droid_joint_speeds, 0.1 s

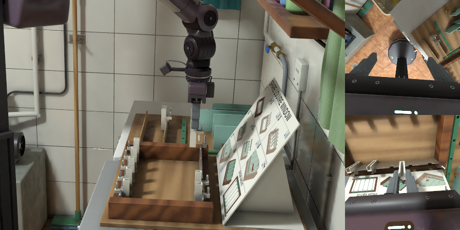R joints 53 113 -88 105 -55 5 -51, 223 -574 181, 0 1 -100, 71 71 0, 13. L joints 135 12 -115 88 -78 44 161, 481 36 479, 0 0 -100, 0 -100 0, 110. Torso joints 915. Base. Camera -783 -1547 669, 65 69 -32, 73 -68 4

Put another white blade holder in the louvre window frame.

[-0.15, -0.19, -0.37, -0.53, 0.47, 0.19, -0.28, 1.00, 0.00, 0.00, 0.00, 0.00, 0.00, 0.00, 0.00, 0.00, 0.001, 0.000, 0.000, 0.00]
